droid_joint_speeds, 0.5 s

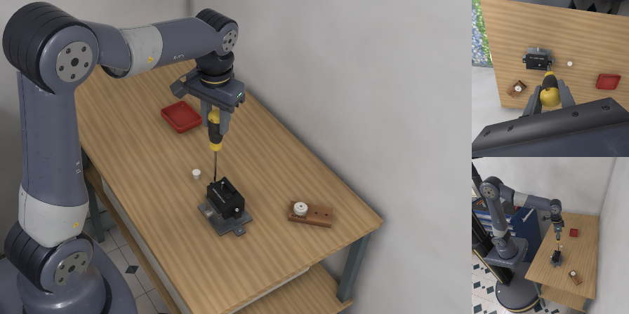R joints -11 19 87 0 72 -7, 467 79 243, 4 2 -100, -30 95 0, 31. Torso joints 455. Base. Camera -57 -607 997, 46 54 -70, 78 -62 4

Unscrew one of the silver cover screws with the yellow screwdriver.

[-0.05, 0.05, -0.06, -0.09, 0.08, 2.25, 0.80, 0.000, 0.000, 0.000, 0.000]
